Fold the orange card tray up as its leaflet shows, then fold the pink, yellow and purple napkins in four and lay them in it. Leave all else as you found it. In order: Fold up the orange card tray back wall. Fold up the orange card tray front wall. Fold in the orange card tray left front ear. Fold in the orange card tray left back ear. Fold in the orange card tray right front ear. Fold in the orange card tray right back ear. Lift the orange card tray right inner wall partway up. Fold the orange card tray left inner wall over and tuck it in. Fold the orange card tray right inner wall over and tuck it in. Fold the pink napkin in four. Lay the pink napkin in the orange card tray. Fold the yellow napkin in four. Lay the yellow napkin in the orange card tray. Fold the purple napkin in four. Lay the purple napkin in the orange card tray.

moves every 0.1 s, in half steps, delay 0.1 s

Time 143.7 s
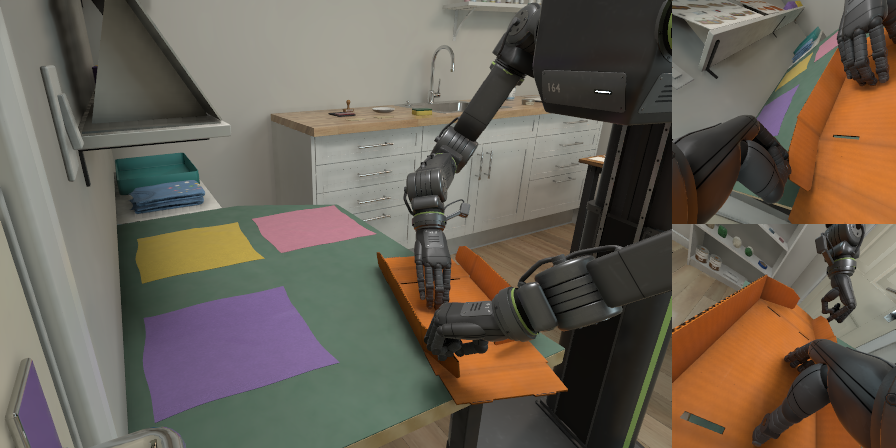C522 R551606423500600501498501400081t513490603i518589604m503590605r490590602l476588586e579558513 L542600367477597512586526455000t518463567i515460605m505464562r492467556l481467551e626518332

Rm502493502 L531492527
L527492530
L524494534
L520494537
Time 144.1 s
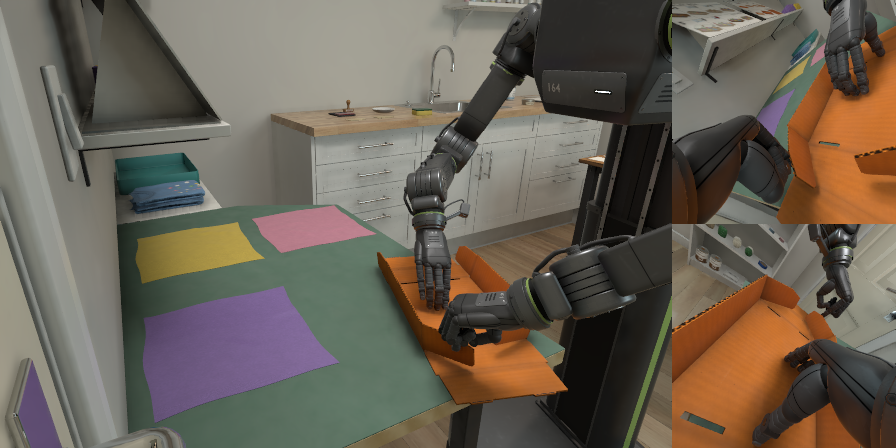C522 R551606423500600501498501400081t513490603i518589604m503590605r490590602l476588586e579558513 L547599371477597512586526456000t518463567i515460605m505464562r492467556l481467551e627514330

L519496537
L515496538
L511496539
L507496541
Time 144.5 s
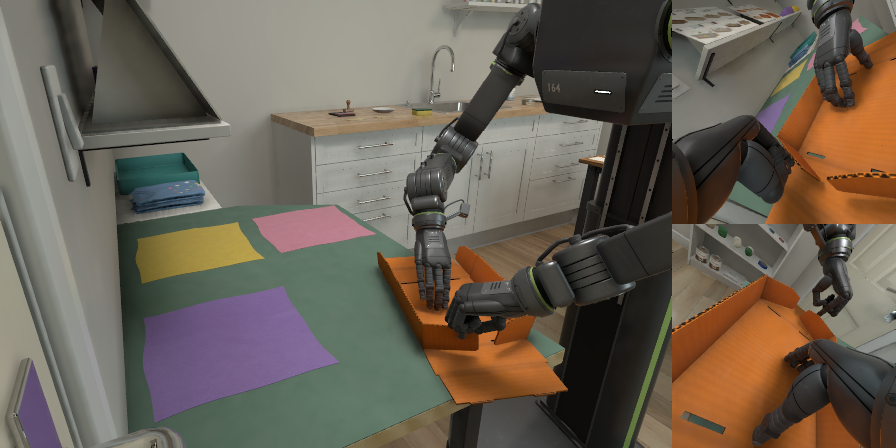C522 R551606423500600501498501400081t513490603i518589604m503590605r490590602l476588586e579558513 L551598377477597512586526455000t518463567i515460605m505464562r492467556l481467551e624511330

L503498542
L497500543
Rm502492503 L493500540
L491500540
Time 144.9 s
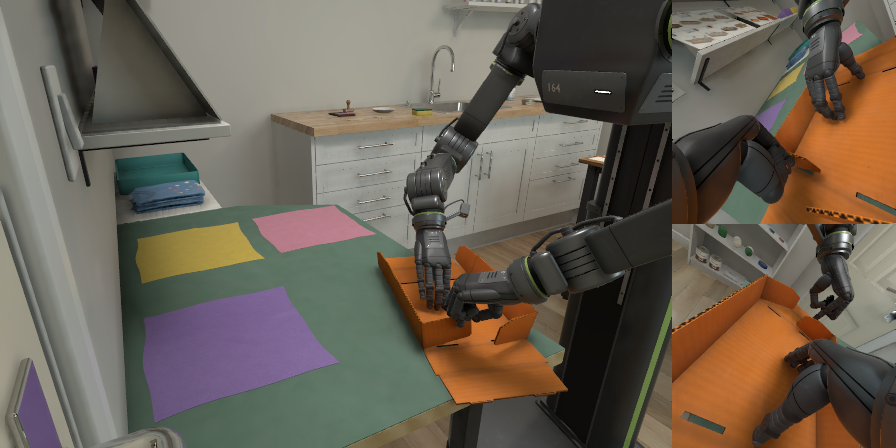C522 R551606423500600501498501400081t513490603i518589604m503590605r490590602l476588586e579558513 L551597384477597512586526455000t518463567i515460604m505464562r492467556l481467551e620510331

L486500537i499499500
L482502538
L477502534
L477502530
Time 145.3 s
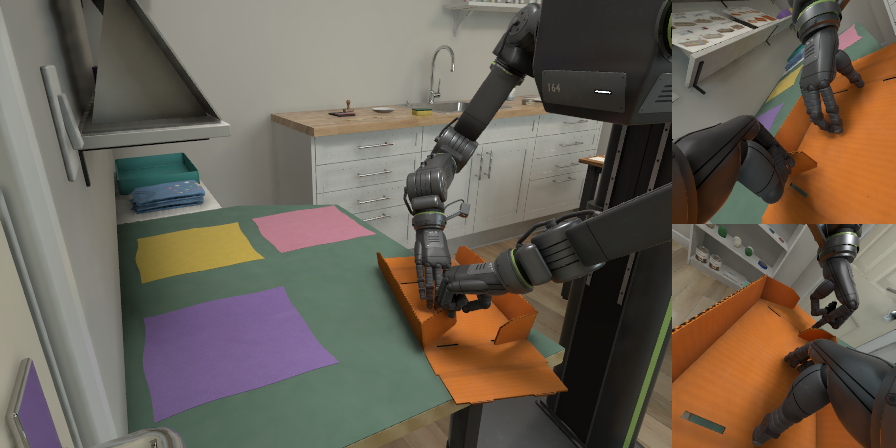C522 R551606423500600501498501400081t513490603i518589604m503590605r490590602l476588586e579558513 L549598391477597512586526455000t518463567i515461604m505464562r492467556l481467551e614511333

L483502521
Li499497501
hold
Li499497501
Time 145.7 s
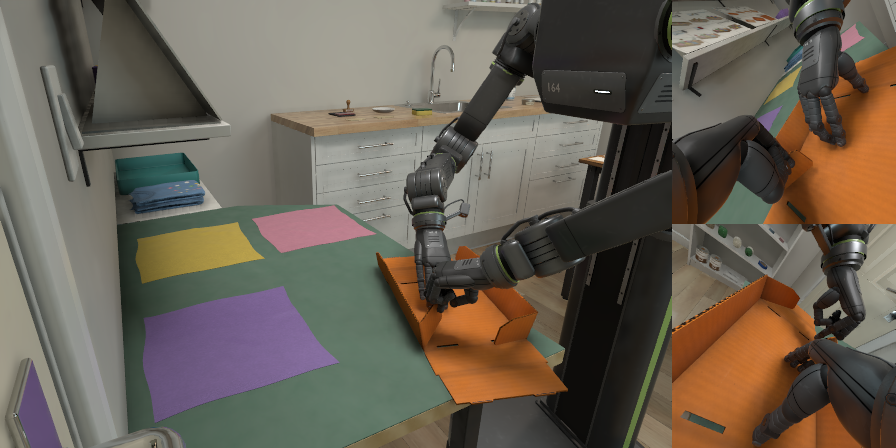C522 R551606423500600501498501400081t513490603i518589604m503590605r490590602l476588586e579558513 L546598395477597512586526455000t518463567i515461604m505464562r492467556l481467551e610512336

Li499497501
hold
hold
hold
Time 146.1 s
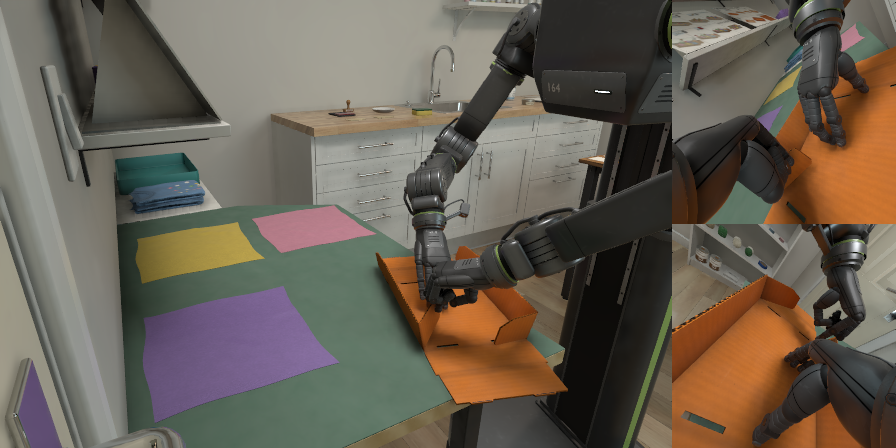C522 R551606423500600501498501400081t513490603i518589604m503590605r490590602l476588586e579558513 L546598395477597512586526455000t518463567i514458605m505464562r492467556l481467551e610512336

hold
L505498493i500500499
L510498488i500501499
L515498483
L515498483i499495502
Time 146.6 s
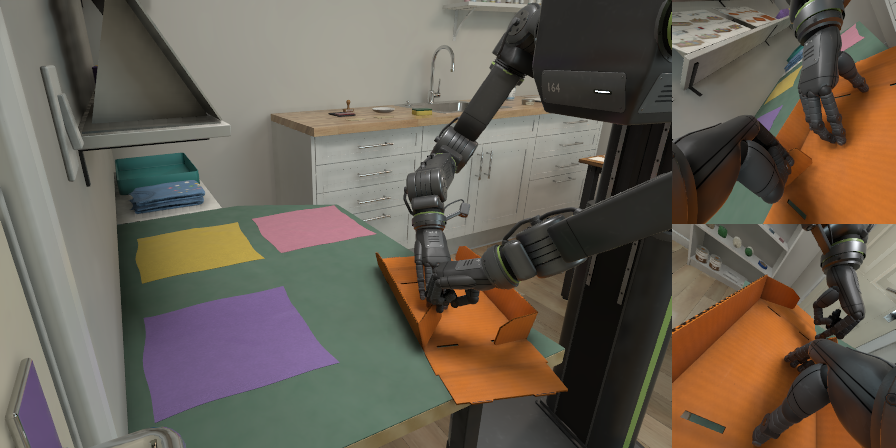C522 R551606423500600501498501400081t513490603i518589604m503590605r490590602l476588586e579558513 L547598394477597512586526455000t518463567i514459604m505464562r492467556l481467551e611512335

Rm502491503 L515498481
L512498478500498500500i500501500
L512498478
L510498478
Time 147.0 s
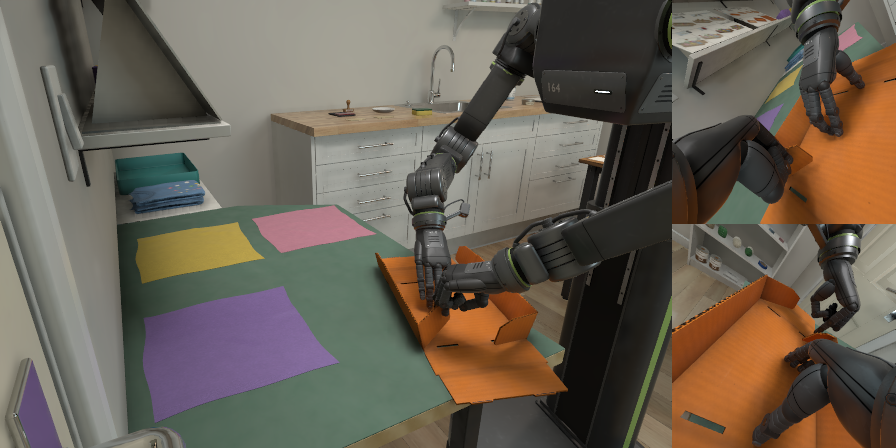C522 R551606423500600501498501400081t513490603i518589604m503590605r490590602l476588586e579558513 L549598391477597512586526456000t518463567i514456606m505464562r492467556l481467551e615511333

L510498478
L508498476i500501500
L506500477i500501500
L504500475
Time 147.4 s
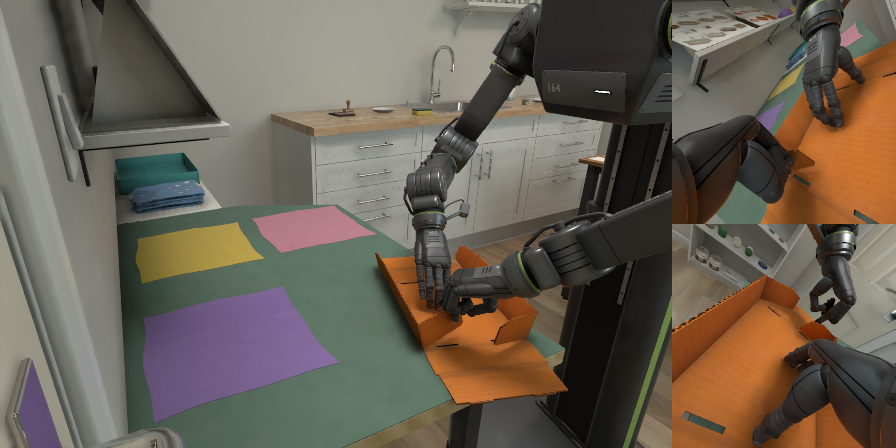C522 R551606423500600501498501400081t513490603i518589604m503590605r490590602l476588586e579558513 L551597387477597512586526456000t518463567i514459605m505464562r492467556l481467551e619511332

L502500475
L502500475
L500500476
L498500476
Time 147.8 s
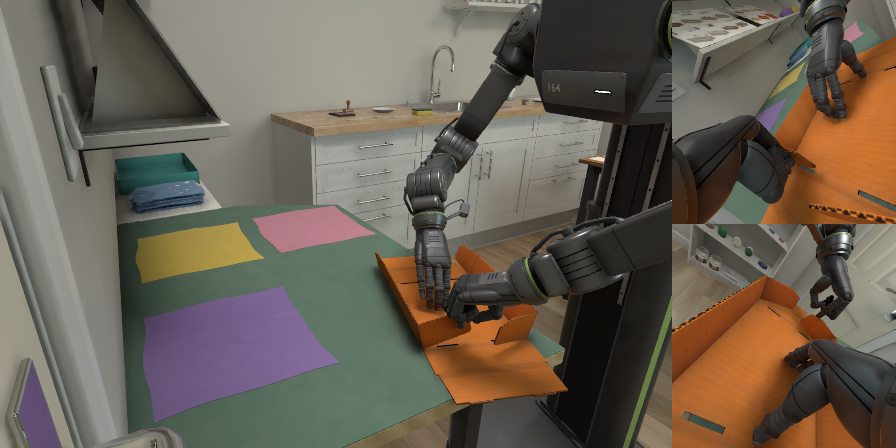C522 R551606423500600501498501400081t513490603i518589604m503590605r490590602l476588586e579558513 L551598382477597512586526456000t518463567i514460605m505464562r492467556l481467551e622511331

L496502476
L494502477
L492502477
L492502479
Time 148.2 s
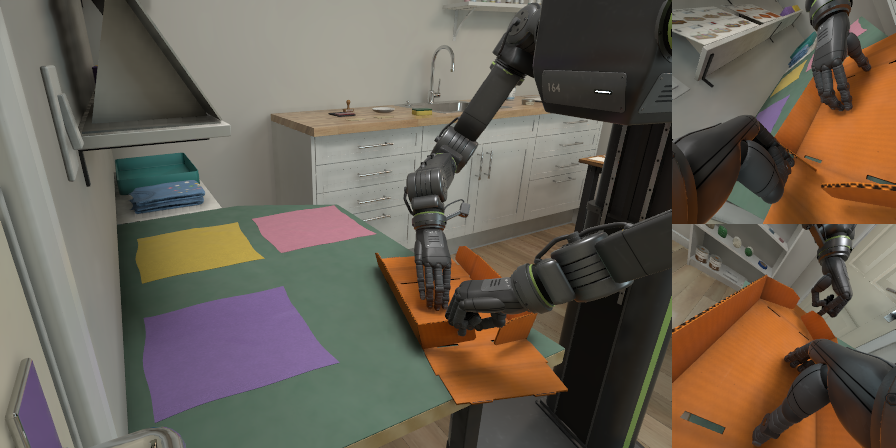C522 R551606423500600501498501400081t513490603i518589604m503590605r490590602l476588586e579558513 L551598378477597512586526456000t518463567i514460605m505464562r492467556l481467551e625511330

Rm502491502
hold
hold
Rm502492502 L500500500
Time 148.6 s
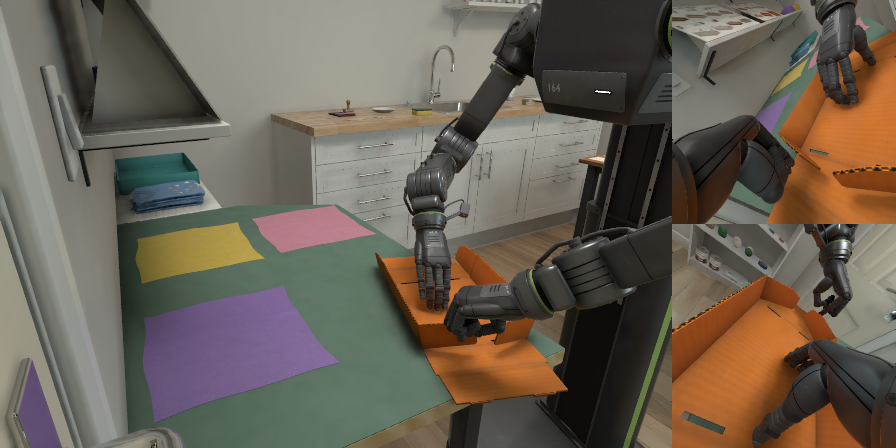C522 R551606423500600501498501400081t513490603i518589604m503590605r490590602l476588586e579558513 L549598375477597512586526456000t518463567i514460605m505464562r492467556l481467551e626512330

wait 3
R503504506 L500490502500504500500
R503490504 L502478502500508500500
R503468504 L503464504500514500500
R503448506 L506456509500518500500
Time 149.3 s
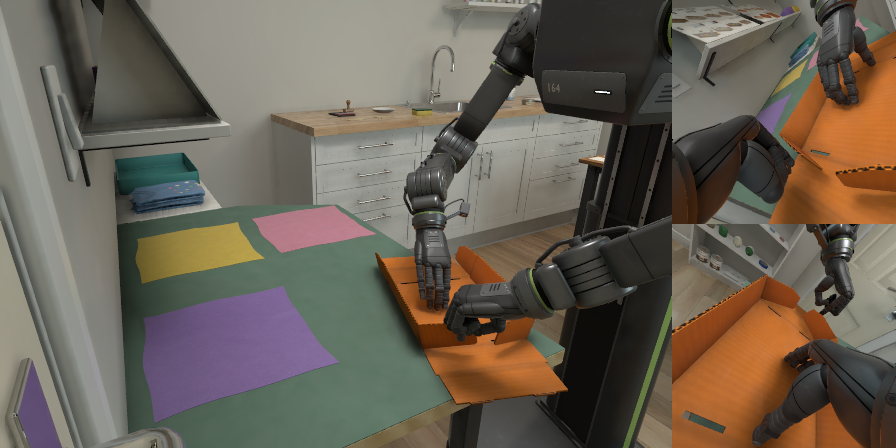C522 R551606423500600503498503400081t513490603i518589604m504589606r490590602l476588586e579557513 L549597375477597512585526454000t518463567i514460605m505464562r492467556l481467551e626511330

R508440523500506500500m499503500 L506462525500522500500
R513446542494514501500m498507499 L509474539500524500500
R516456556490520502500m498507498 L509486551500524500500
R519462562490522500500 L507490556500524500500
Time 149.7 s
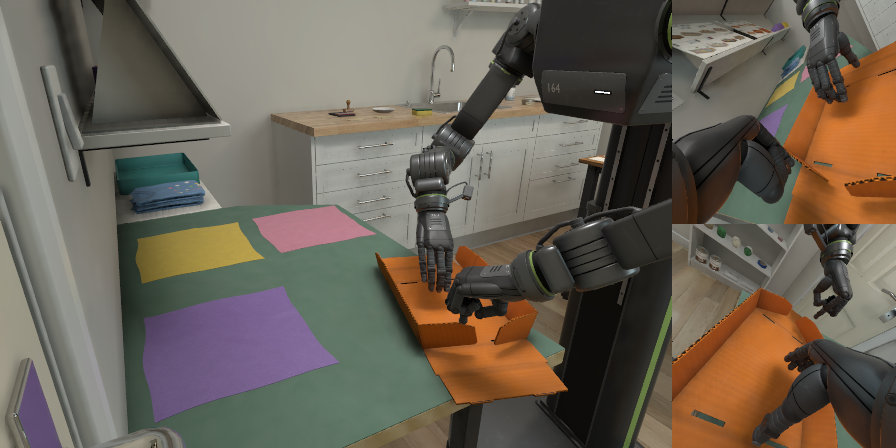C522 R552597426501600503496503400081t513490603i518589604m504586607r490590602l476588586e578556517 L550591378479597515579526445000t518463567i514460605m505464562r492467556l481467551e626507329

R519466564490522500500 L507498556500522500500
R523468563490522500500 L505504556498520498500
R533476561488524502500 L503512554498520498500
R544486557489526504500 L499516553497518496500
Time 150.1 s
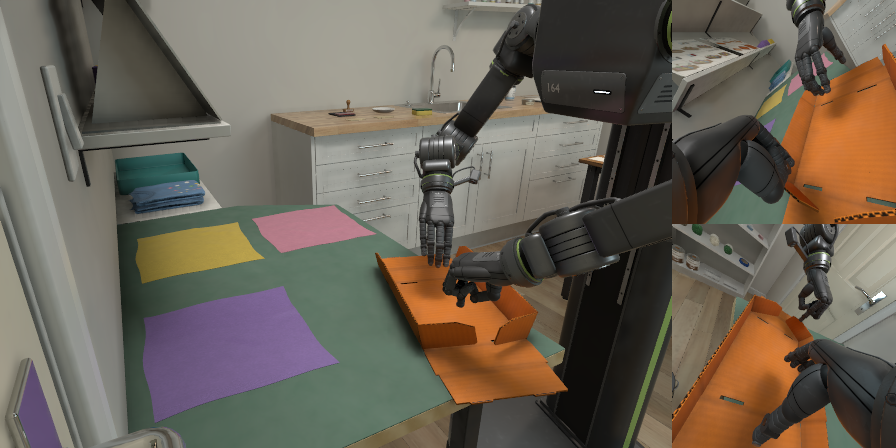C522 R556591436500600497482497402081t513490603i518589604m503590605r490590602l476588586e584556530 L552590387481597517571526435000t518463567i514460605m505464562r492467556l481467551e621507330

R554494554489528504500 L499522553497518496500
R557500551489528504500 L499522553495516497500
R559500549489528506500 L500526549495516497500
R559502549489528506500 L499528545495514497500
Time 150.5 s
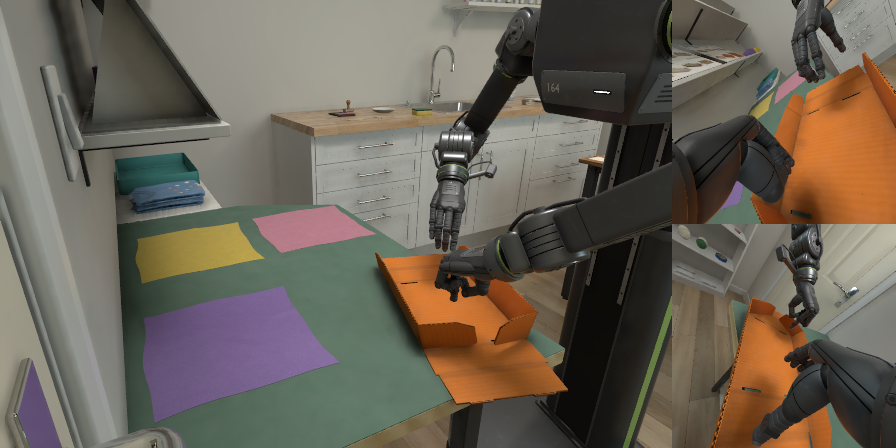C522 R564589445497599490467489406081t513490603i518589604m503590605r490590602l476588586e597555541 L551594396485597518564523427000t518463567i514460605m505464562r492467556l481467551e613508333

R559502549487528506500 L499538533
R559502547489528506500 L500544522
R551502540490524504500 L500542512
R541502529492518503500 L503534508
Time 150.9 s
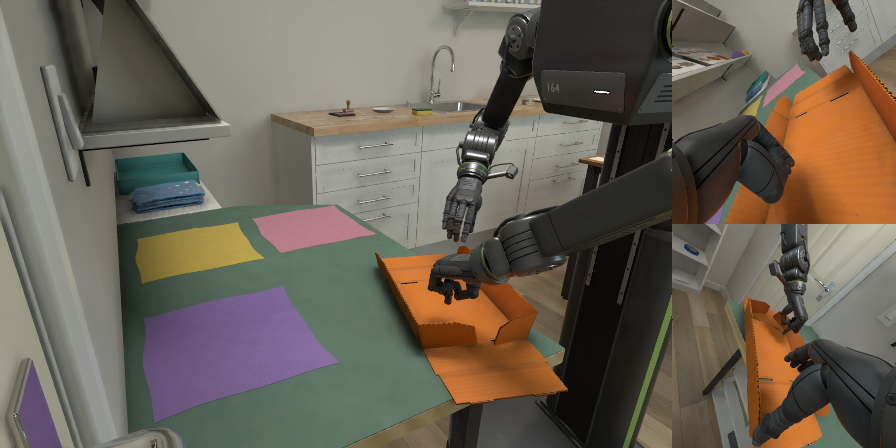C522 R573589453491598484452481414081t513490603i518589604m503590605r490590602l476588586e615552550 L551600402488598517560521422000t518463567i514460605m505464562r492467556l481467551e607512337

R523502518 L502520502
R512502508
R505500503500502500500
hold
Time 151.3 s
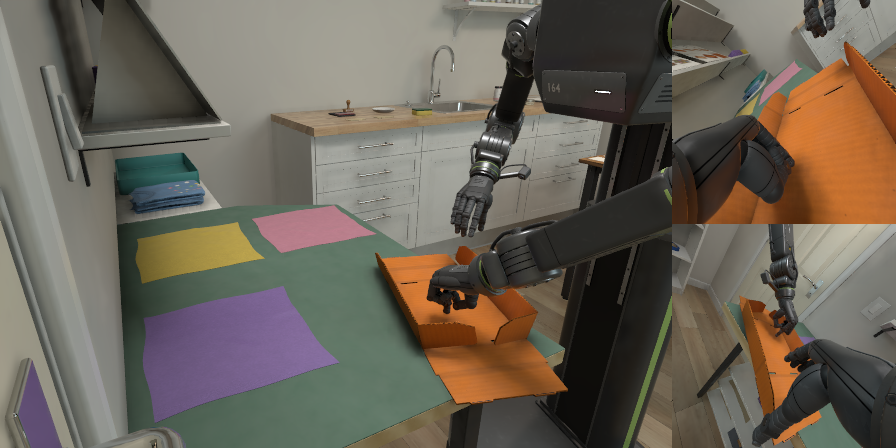C522 R578589457488597481446478419081t513490603i518589604m503590605r490590602l476588586e625549553 L551605403487598517560521422000t518463567i514460605m505464562r492467556l481467551e607516339

hold
hold
hold
Rt504502501i500502499
Rt528520501i501508497m500507499r500503499 L500500502
